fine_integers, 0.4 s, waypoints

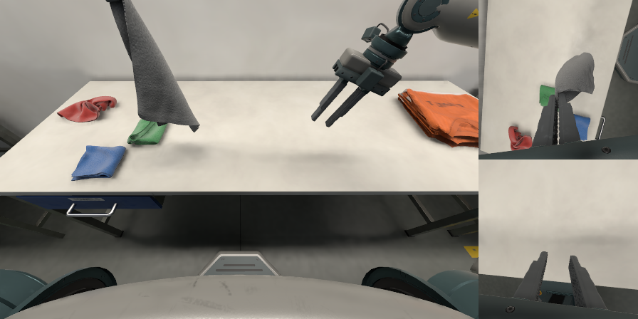R 520 -251 984, 3 29 -96, -21 -93 -29, 38. L 536 227 1250, 24 0 -97, -92 -32 -23, 4. Base. Head 0 52. Camera 130 0 1288, 61 0 -79, 0 -100 0
51956,-25093,98415,-28255,3103,46,3788,53596,22730,124962,-24228,17456,-2994,384,0,0,0,-4,9074

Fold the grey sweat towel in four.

51923,-22589,97973,-25614,1271,63,4588,54621,17887,123936,-22592,19522,-2631,0,1,6,-1,-14,9067
